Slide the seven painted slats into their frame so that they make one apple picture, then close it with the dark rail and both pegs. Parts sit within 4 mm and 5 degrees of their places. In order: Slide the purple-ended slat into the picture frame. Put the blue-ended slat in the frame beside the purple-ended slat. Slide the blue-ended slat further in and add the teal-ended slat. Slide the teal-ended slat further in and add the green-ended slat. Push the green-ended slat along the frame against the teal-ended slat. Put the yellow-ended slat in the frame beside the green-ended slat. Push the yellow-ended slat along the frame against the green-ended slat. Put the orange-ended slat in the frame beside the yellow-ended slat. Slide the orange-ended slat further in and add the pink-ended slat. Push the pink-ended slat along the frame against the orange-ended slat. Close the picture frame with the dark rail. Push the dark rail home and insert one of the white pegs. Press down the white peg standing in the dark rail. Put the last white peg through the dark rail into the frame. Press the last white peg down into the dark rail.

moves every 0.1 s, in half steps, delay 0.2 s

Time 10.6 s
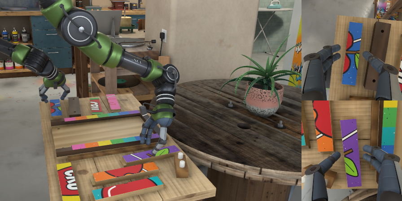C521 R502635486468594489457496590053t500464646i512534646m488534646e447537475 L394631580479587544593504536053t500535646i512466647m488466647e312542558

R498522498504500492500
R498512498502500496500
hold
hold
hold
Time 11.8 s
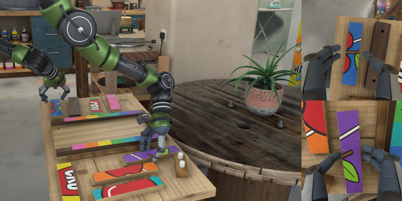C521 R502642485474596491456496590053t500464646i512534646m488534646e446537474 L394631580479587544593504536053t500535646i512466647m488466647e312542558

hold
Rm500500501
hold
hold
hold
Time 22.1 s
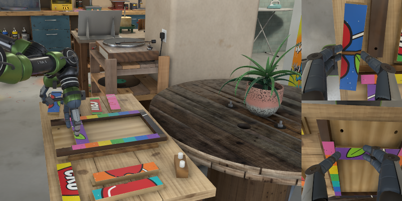C521 R436629500499600501454498589052t500465645i512534646m488534646e393553439 L402627557484593533597509521038t500527644i512472646m488472646e321545570

R603504376487506524500 L545500357510490496500
R603504374487508526500 L543500367510484496500
R603504376487508526500 L540500381508482496500
R603504376487508526500 L538502393506480496500
R605504376487508524500 L532500409504484496500
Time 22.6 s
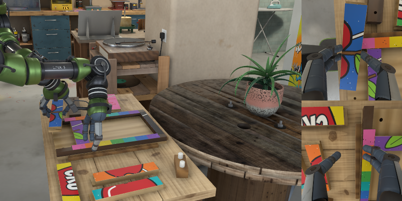C521 R456630477481598494458497591052t500465645i512534646m488534646e392554446 L412628529484591539597506524038t500527644i512472646m488472646e347553564

R605504378489506524500 L526500427502486498500
R602504382488506522500 L517500452
R594502388490504520500 L507500474500494500500
R578500406492500518500
R560500427494498516500
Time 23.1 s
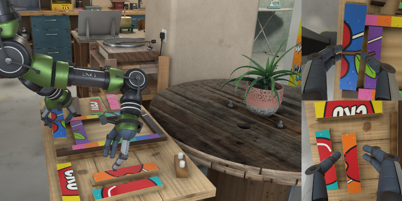C521 R476631453463592489464497593052t500465645i512534646m488534646e411553453 L418628512482590540594504535038t500527644i512472646m488472646e361554549

R537500455
R519498476 Lt500469487i500529489
hold
R500498498
hold
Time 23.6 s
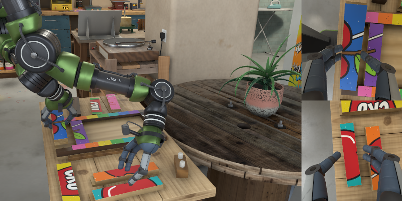C521 R488631439454588486464496593052t500465645i512534646m488534646e427549453 L419628510481590540593504536038t500527644i512472646m488472646e362554547

hold
hold
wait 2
R496496502 L498500502
hold
hold
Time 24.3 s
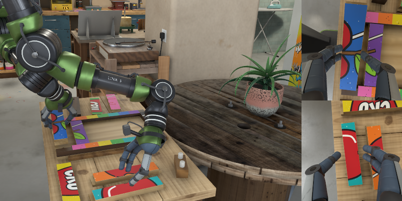C521 R488631438454588486464496593052t500465645i512534646m488534646e428549453 L419628510481590540593504536038t500527644i512472646m488472646e362554547

hold
R496514502504498490500 L500508500496498500500
R496530500508496480500 L500518498494496500500
R494544500511494474500 L500528498492496500500
R494546500511494472500 L498534498492498498500
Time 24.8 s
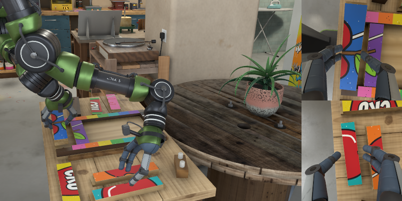C521 R488632438456589486463496593052t500465645i512534646m488534646e427549453 L419629510481590539593504536038t500527644i512472646m488472646e362554548

R494544500509496476500 L500532496492498498500
R496538500508498480500 L500528496494500498500
R498526500506498486500 L502524496490500496500
L500524500486500494500
L496524504482500492500
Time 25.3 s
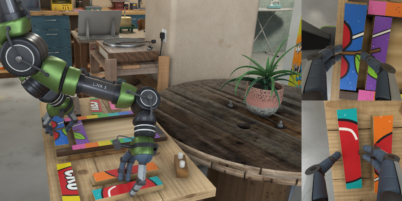C521 R488641438471595491460496592052t500465645i512534646m488534646e418552452 L419635509481592534593505537038t500527644i512472646m488472646e362554547

L496520506482500492500
L496514504486500494500
hold
hold
hold
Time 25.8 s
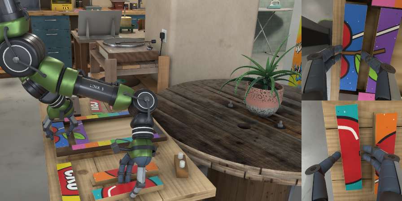C521 R488642439473596492459496591052t500465645i512534646m488534646e417552451 L419639510485596525593505537038t500527644i512472646m488472646e359554551

Lt500469488m500529489
hold
Rt500504500i500496500m500496500 Lt500476492i500523493m500522493
Rt500505500i500495500m500495500 Lt500491498i500508499m500508499
Rt500505500 L498498502t500501500i500499500m500499500
Rt500505500i500495500m500495500 Lt500502500i500498500m500498500
Rt500505500i500495500m500495500 L498496502500498498500t500502500i500497500m500497500
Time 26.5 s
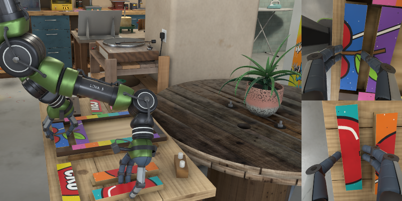C521 R488642438473596492459496591047t500468645i512532646m488532646e417552451 L419639510485596524593505537039t500528645i512472646m488472646e359554551

Rt500501500i500500501m500499500 L496490500500492486500t500503500i500496500m500496500
Rt500513496i500491498m500491498 L494484496497482472500t500505500i500496500m500496500
Rt500526490i500481494m500481494 L486480494493456462500i500497500
Rt500535484i500472490m500473490 L480480492487428460500
Rt500532485m500473490 L470484493481404468500
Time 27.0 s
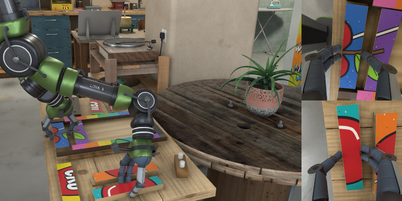C521 R488642438473596492459496591041t500471646i512529647m488529647e417552451 L419638510489597523592500540048t500532645i512467647m488467647e358554553

Rt500532486i500471490m500471490 L464488493478390478500t500501501
L460492493474384483500
R498496500 L460494493474382483500
R498482500498506504500 L460496495478384480500
R496462502496514506500 L462502497482390480500
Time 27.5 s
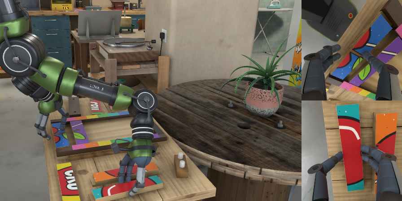C521 R488642438473596492459496591038t500474644i512529647m488528646e417552451 L414636508500600509552493585052t500535645i512466647m488466647e356554554

R492434508494526508500 L476514499490410484500
R480416520494536510500 L494524500498436490500
R451424545498546510500 L514522506502464496500
R419446570504550508500 L530514511
R394470590510554504500 L546506519
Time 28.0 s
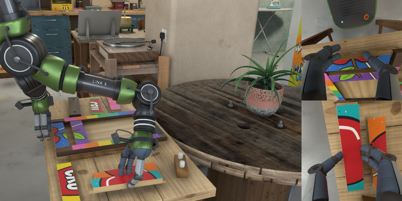C521 R487634439469595493470497595038t500474644i512529647m488528646e417552452 L408637507510600500486501599053t500535646i512466647m488466647e356554555

R378486601516558500500 L563502525
R372492605520562494500 L571500531
R370496607522564490500 L575500530
R370498607524570487500 L571498529
R368500605526574489500 L558496523
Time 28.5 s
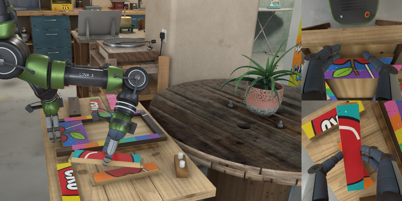C521 R468627456469594511506491599038t500474644i512529647m488528646e404554451 L418639510510600502478500598053t500535646i512466647m488466647e360554550

R368500605524578495500 L536478515500506500500
R370498607522580504500 L514460512500514502500
R374498607518580514500 L503442530500526506500
R380498607513576524500 L499438560500536514500
R394500604507568532500 L508450604502544520500
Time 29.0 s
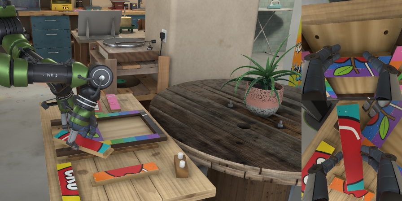C521 R444627477487592536550475583038t500474644i512529647m488528646e381552443 L428636514509600501481500598053t500535646i512466647m488466647e363554548

R412500604501560536500 L517468640505552526500
R428502600497550534500 L525484663507562528500
R444504595493542530500 L528492671509572530500
R458504583492532522500 L526498669513582532500
R467502567492526516500 L525502663517590532500
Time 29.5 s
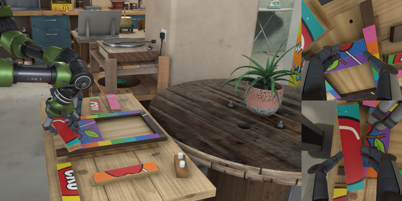C521 R425627498489589544585485551038t500474644i512528647m488528646e377551435 L430628533496600501511500599053t500535646i512466647m488466647e355554554

R479500542496518510500 L523506658521596532500
R486500522t500531487i500471489 L521510650523596530500
L521512640527594527500
L519514628529588525500
L514514604526578521500
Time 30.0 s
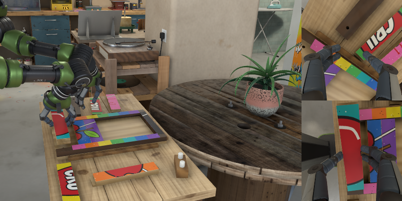C521 R419628510487590542593496536038t500474644i512528647m488528646e383552435 L435628565479596517564500576053t500535646i512466647m488466647e352554553

L512510578522566518500
L507508546516544512500
hold
L500500508
hold
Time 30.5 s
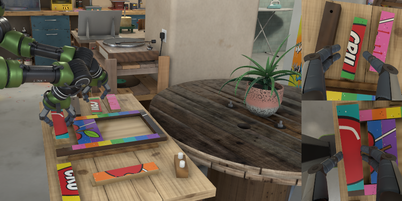C521 R418628511487590542593497536038t500473644i512528647m488528646e383552435 L438631586480588543593503536053t500535646i512466647m488466647e351554552

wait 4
R500498498 L498500498
hold
R500500498
hold
L498498498
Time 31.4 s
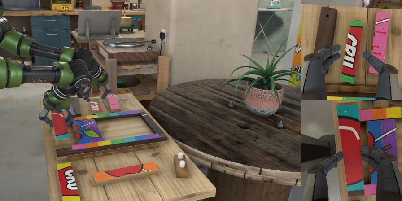C521 R419628510487590542593497536038t500473644i512528647m488528646e383552435 L438631587481587545595503532053t500535646i512466647m488466647e350554552

hold
Rt500530488m500471489
hold
R498504498498500498500 L498508500494502498500
R496512496498502494500 L498522500484504494500
R494524494496502492500 L498538502474504491500
R494534496494502492500 L498546504470506491500
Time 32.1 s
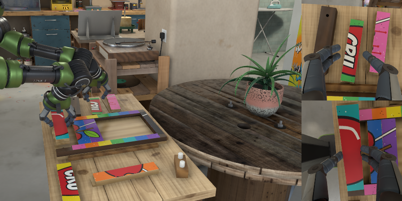C521 R419628510487590542593497536038t500473644i512528646m488528646e383552435 L438631587482588544595504532053t500535646i512466647m488466647e350554552

R496534496492502494500 L498548504472504491500
R500530494 L498542502476504493500
R502524494494500496500 L500532502484502492500
R500524496490500494500
R498522500486500492500
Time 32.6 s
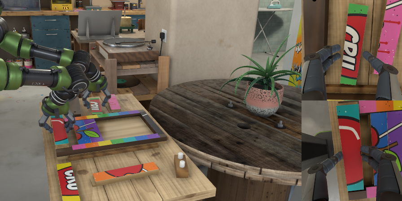C521 R418634509492592538594494535038t500473644i512528646m488528646e384552435 L438640587488595528596504528053t500535646i512466647m488466647e350554551

R496522504482500492500 L498502498
R496518504484500494500
hold
hold
hold
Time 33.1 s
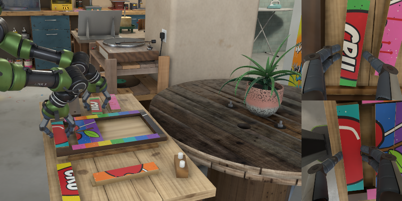C521 R418639510496595529593493535038t500473644i512528646m488528646e387553436 L439642587490596525596503528053t500535646i512466647m488466647e350554551

hold
Rt500524492i500477492m500478493 L498500500t500495500i500504500m500504500
Rt500508498i500492498m500492498 Li500505500m500505500
Rt500499500i500501500m500501500 Lt500495500i500505500m500505500
R498496500500500496500t500498500i500502500m500502500 Lt500494500i500505500m500505500
R496492500500494484500t500497500i500503500m500503500 Lt500494500i500505500m500505500
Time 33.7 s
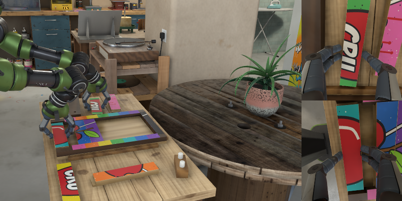C521 R418639510496596528593494535039t500472644i512529647m488528646e388553437 L438642587490596525596503528046t500532646i512469647m488469647e350554551

R490488500499486470500t500497500i500504500m500504500 Lt500499500i500502500m500501500
R484484498499466456500t500495500i500504500m500504500 Lt500487496i500510498m500510498
R478482498499444450500t500496501 Lt500474490i500520494m500520494
R478484494497418458500 Lt500465483i500528490m500528490
R478490492491400470500 Lt500467485
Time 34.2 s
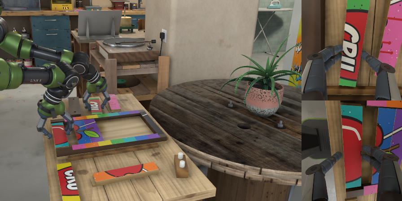C521 R417637510508596528587479545049t500467645i512533647m488533646e387552432 L438642587490596525596503528040t500528646i512472647m488471647e350554551

R478496488488388480500 Li500529489m500529490
R476500489484384482500
R476500487486384482500
R476500487488384480500
R476502487486384478500
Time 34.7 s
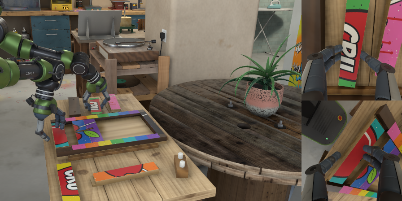C521 R413636508507595529533471590052t500465645i512534647m488534646e391552429 L439642587490596525596503528038t500526644i512471647m488471646e350554551

R478506488482388478500
R484512494469410477500
R492516502460438477500
R504512510464464479500
R520508514476484487500
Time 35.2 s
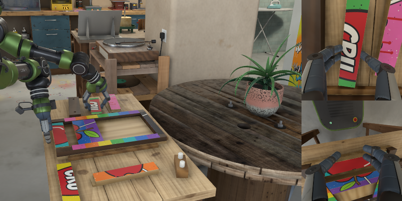C521 R409637506502598519461484591052t500465645i512534647m488534646e396552429 L438642587490596525596503528038t500526644i512472647m488471646e350554551

R538502519
R556500523
R569500525
R573500526
R567500525
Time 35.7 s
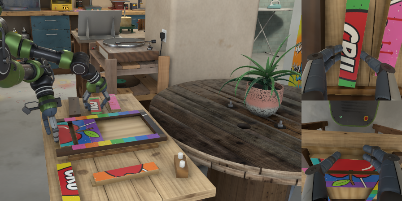C521 R415639509508600506451499587052t500465645i512534647m488534646e398554439 L438642587490596525596503528038t500526644i512472647m488471646e350554551

R556496523 L500496500
R534482513t500499500 L500482498502498502500
R516464502500498498500 L498464496508494504500
R510444480498494500500 L496438488514492504500
R519436454496486504500 L489418474518490504500
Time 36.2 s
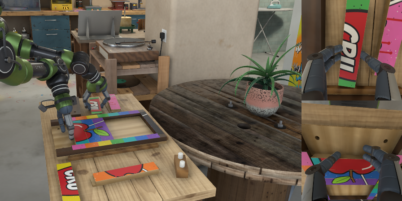C521 R426638513508600506451499587052t500465645i512534647m488534646e397554445 L439641587489596526596503528038t500526644i512472647m488471646e350554551

R540448421494478508500 L477424440516492506500
R562466397492470512500 L462442405512494508500
R575482380490464514500 L449468377508496510500
R583490374490460514500 L445484363506498510500
R585494372488458512500 L441494357504498508500
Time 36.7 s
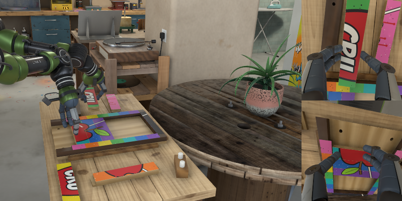C521 R433628502503600503440499580053t500464645i512534647m488534646e394553436 L435628577484593534594504534038t500526644i512472647m488471646e345553552

R585494372488458512500 L441498353502498506500
R587494370486458510500 L439500353502498506500
R587494370486460510500 L439500353502500504500
R587496370484460508500 L443500355502500504500
R587496372484460508500 L449502357502500502500
